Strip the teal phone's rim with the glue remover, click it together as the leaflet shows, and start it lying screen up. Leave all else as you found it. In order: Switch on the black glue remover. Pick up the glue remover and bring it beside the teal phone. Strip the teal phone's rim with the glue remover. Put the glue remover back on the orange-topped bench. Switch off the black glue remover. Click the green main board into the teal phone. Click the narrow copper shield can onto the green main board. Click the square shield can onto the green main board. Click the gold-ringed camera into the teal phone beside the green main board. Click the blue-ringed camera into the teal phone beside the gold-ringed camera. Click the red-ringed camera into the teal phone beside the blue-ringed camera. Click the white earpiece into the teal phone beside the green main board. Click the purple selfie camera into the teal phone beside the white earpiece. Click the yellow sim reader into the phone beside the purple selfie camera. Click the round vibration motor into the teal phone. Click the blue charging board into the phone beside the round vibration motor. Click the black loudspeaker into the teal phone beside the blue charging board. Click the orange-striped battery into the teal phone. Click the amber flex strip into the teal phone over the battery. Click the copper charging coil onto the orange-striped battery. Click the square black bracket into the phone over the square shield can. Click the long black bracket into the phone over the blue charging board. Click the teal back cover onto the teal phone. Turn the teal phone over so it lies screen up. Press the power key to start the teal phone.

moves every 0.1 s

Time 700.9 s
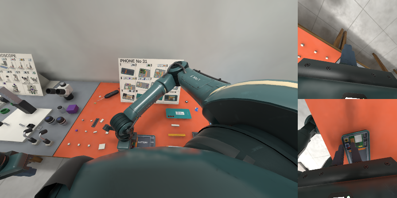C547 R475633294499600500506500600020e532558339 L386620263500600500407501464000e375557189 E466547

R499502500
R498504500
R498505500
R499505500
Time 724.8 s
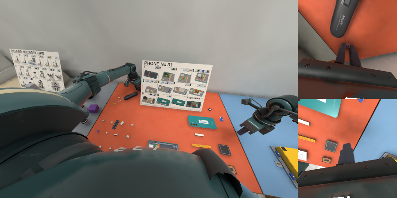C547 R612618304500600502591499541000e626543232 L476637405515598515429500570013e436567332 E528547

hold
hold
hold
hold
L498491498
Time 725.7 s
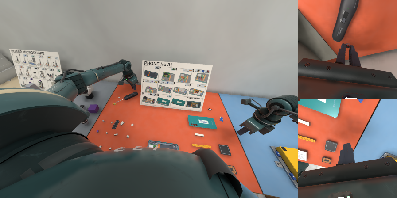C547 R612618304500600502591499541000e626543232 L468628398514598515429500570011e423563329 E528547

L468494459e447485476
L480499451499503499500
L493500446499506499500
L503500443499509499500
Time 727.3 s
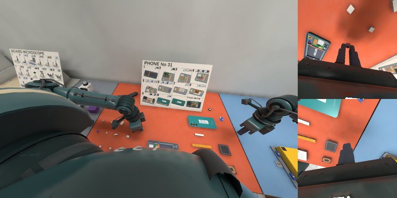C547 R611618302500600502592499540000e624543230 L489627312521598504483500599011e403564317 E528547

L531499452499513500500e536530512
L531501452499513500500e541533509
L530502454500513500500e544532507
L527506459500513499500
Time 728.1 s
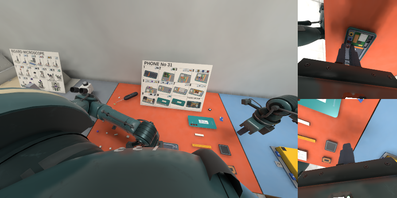C547 R612618304500600502591499541000e626543232 L508634285521598497514500599011e430585320 E528547

hold
L500500500
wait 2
L500501501
L499502503500499501500
L499504503501498501500
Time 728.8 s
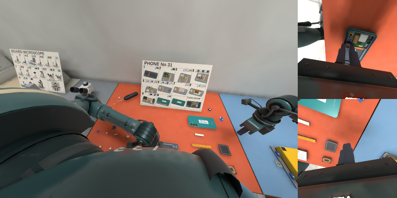C547 R611618302500600502592499540000e624543230 L507635284520598497516500599011e429585320 E528547

L499504502501498501500
L500504500
L500503500
hold
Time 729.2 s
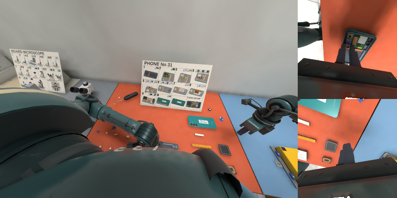C547 R611618302500600502592499540000e624543230 L507636285520598498514499599011e429585320 E528547

hold
hold
L500500500500500500505
hold
hold
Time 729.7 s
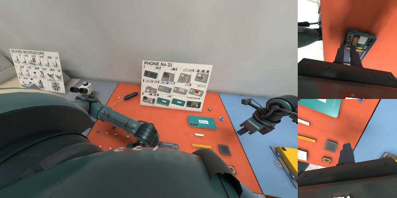C547 R611618302500600502592499540000e624543230 L507636285520598498514499599016e429585319 E528547

hold
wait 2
L500498500
L500495500
L500494500
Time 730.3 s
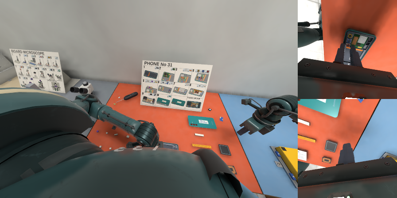C547 R611618302500600502592499540000e624543230 L507635285520598498514499599016e429585320 E528547

L500496500
hold
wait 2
L500500500500500500483
hold
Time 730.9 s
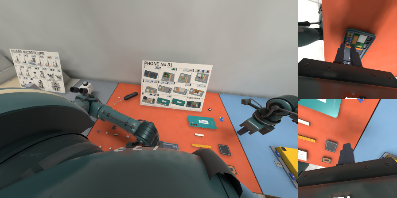C547 R611618302500600502592499540000e624543230 L507634285520598498514499599016e430585320 E528547

hold
hold
hold
hold
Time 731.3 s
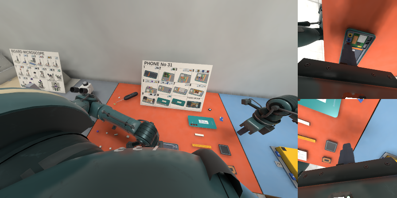C547 R611618302500600502592499540000e624543230 L507634285520598498514499599000e430585320 E528547

L500501500500500502500
L500502500500500505500
L499502500501500508500
L498502501502500511500
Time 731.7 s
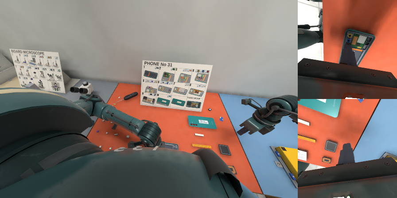C547 R612618304500600502591499541000e626543232 L508635285512599499513499599000e434586320 E528547

L497502500502500511500
L498503500502500510500
L498503500501500507500
hold
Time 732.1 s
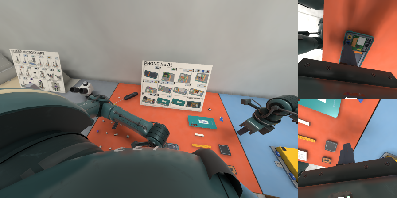C547 R612618304500600502591499541000e626543232 L507636286499600501513499599000e442587321 E528547

L500502500
L500505500
L500507500
L499509500
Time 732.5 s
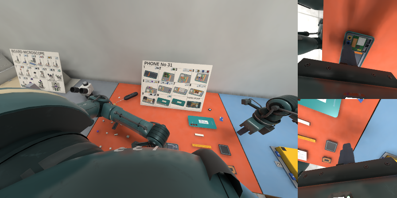C547 R611618302500600502592499540000e624543230 L506637285499600501514499599000e441588321 E528547

L499510500
hold
hold
L499501500500500501520
L499493501
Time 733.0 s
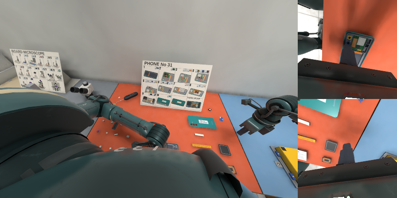C547 R611618302500600502592499540000e624544230 L506637285499600501514499599002e441588321 E528547

L498485504
L494481511
L485485523499501499500
L477491535499502500500
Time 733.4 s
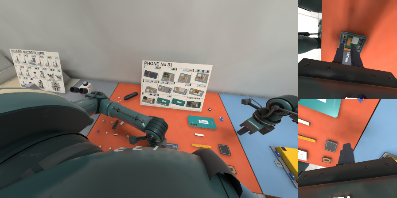C547 R612618304500600502591499541000e626543232 L504630290499600501513499599020e438583323 E528547

L472496543500503500500
L470499547500504500500
L469501549500504500500
L469501549500504500500
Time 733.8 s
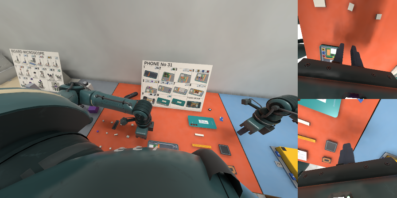C547 R612618304500600502591499541000e626543232 L491629309499600500518500598020e419571323 E528547

L469501548501504500500
L469500547501505500500
L468500547500505500500
L469501548500504500500
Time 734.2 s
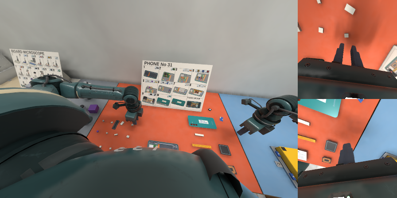C547 R611618302500600502592499540000e624543230 L478629328499600500526500597020e405561320 E528547

L469501548500504500500
L469500548500504500500
L468500548500504500500
L468501547501505500500
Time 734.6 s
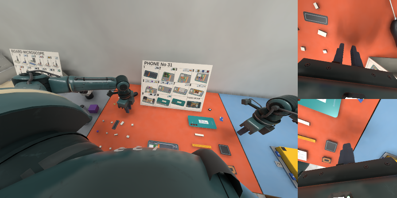C547 R612618304500600502591499541000e626543232 L465629349500600500530500595020e400556317 E528547

L469501547501505500500e499494501
L469501548500504500500e503496504
L469501548500504500500e505499505
L470503546501505500500e508501507
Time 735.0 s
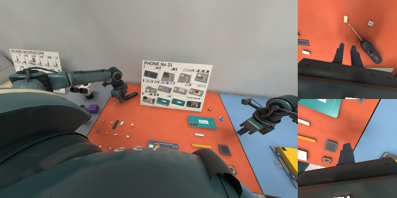C547 R612618304500600502591499541000e626543232 L452629369500600499536500593020e401554318 E528547

L474507540501505500500e511505508
L478511533500504501500
L485515521500504501500
L492515512
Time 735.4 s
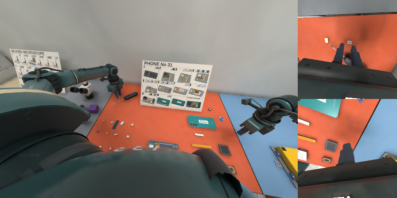C547 R611618302500600502592499540000e624543230 L443633383500600499543501591020e405557322 E528547

L497510504
hold
hold
hold
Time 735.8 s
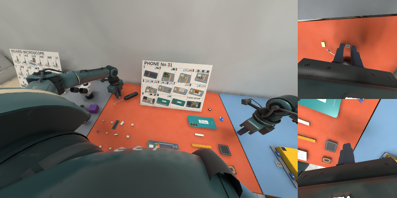C547 R612618304500600502591499541000e626543232 L442636383500600500542500591020e407558322 E528547

L500502501501501500500
L500503501501502500500
L500504500
L500504500500501500500
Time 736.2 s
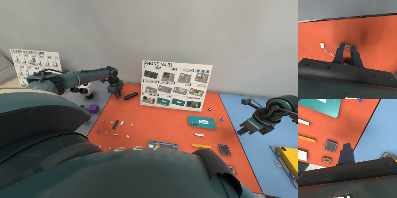C547 R611618302500600502592499540000e624543230 L442637384500600501545499589020e406558322 E528547

L500503500500501500500
L500502500
hold
hold
hold
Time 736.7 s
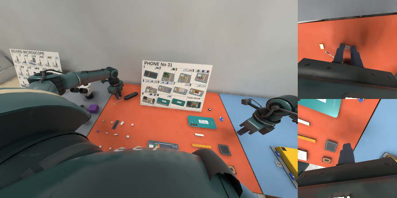C547 R611618302500600502592499540000e624543230 L442638384500600501546499589020e406559322 E528547

L500500500500500500497
hold
L500500500500500500497
hold
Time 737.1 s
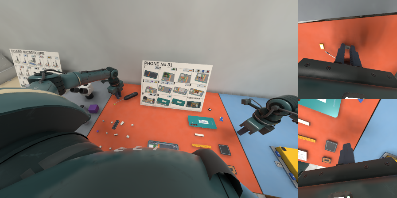C547 R611618302500600502592499540000e624543230 L442638384500600501546499589014e406559322 E528547

L500500500500500500497
hold
L500500500500500500497
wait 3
L501491498
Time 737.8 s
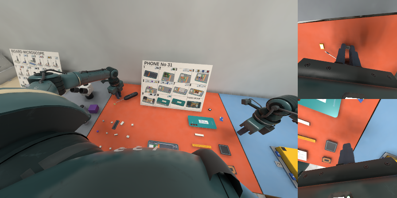C547 R611618302500600502592499540000e624543230 L442638384500600501546500589012e406559322 E528547

L504482494500501500500
L513477482501504500500
L522481469500509500500
L528488460499514500500
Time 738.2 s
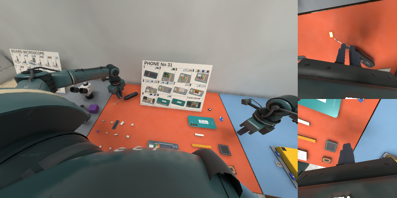C547 R611618302500600502592499540000e624543230 L448629375500600501553499585012e402555320 E528547

L531494456499517500500
L532498453499518500500
L533500452499519499500
L533501453499519499500
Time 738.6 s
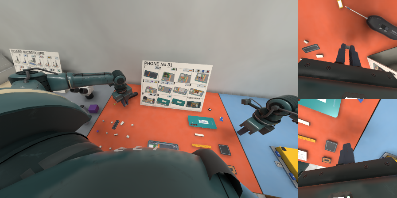C547 R612618304500600502591499541000e626543232 L462629355500600501573499568012e400555317 E528547

L532500453500518499500
L532500453500518500500e508505506
L533500452499519500500
L533499454499519500500
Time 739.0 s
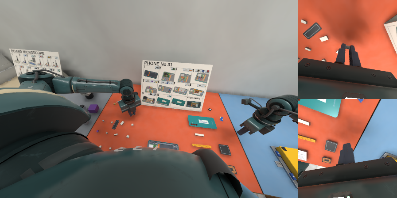C547 R611618302500600502592499540000e624543230 L475628335500600501589500546012e402557320 E528547

L533500453499518500500
L532500453499518500500
L532500453499519500500
L532500454500519500500
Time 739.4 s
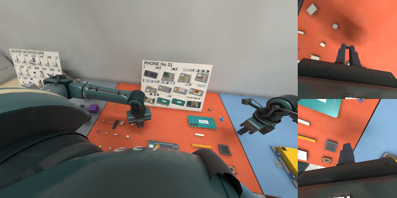C547 R611618302500600502592499540000e624543230 L488628316500600500598500520012e413564324 E528547

L531502455500518499500
L528506460499518499500
L523510467499518500500
L515513479500516500500
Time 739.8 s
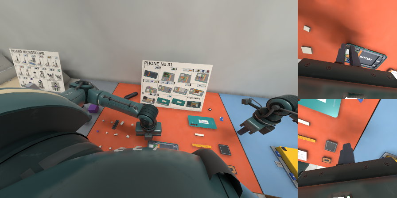C547 R612618304500600502591499541000e626543232 L500631301500600500600500495012e428573327 E528547

L508514488500512500500
L503510495500507500500
hold
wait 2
L501500501
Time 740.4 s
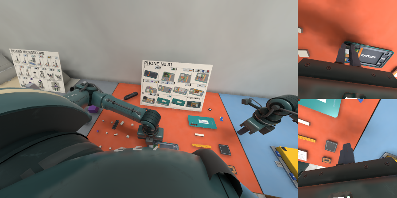C547 R611618302500600502592499540000e624543230 L500635299500600500599500485012e431576327 E528547

L502502501501499500500
L502503501
L501504500501499500500
L500503500
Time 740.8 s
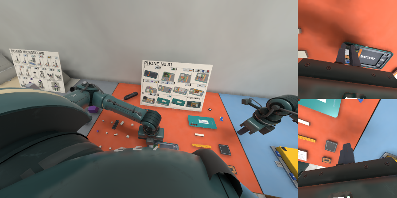C547 R612618304500600502591499541000e626543232 L502636299500600501599500488012e432576326 E528547

L500502500
hold
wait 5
L500501499
hold
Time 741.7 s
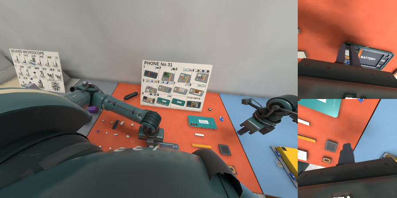C547 R611618302500600502592499540000e624543230 L501636299500600502599500487012e432576326 E528547

hold
hold
L500501500500500500505
hold
hold
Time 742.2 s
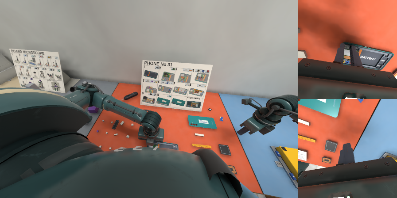C547 R612618304500600502591499541000e626543232 L502636299500600502599500488017e433577326 E528547

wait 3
L499499500
L499497500
L500496501
hold
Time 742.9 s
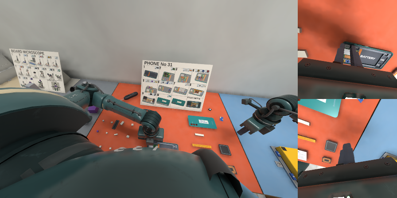C547 R611618302500600502592499540000e624543230 L501635299500600502599500487017e432576327 E528547

hold
hold
L500500500500500500483
hold
hold
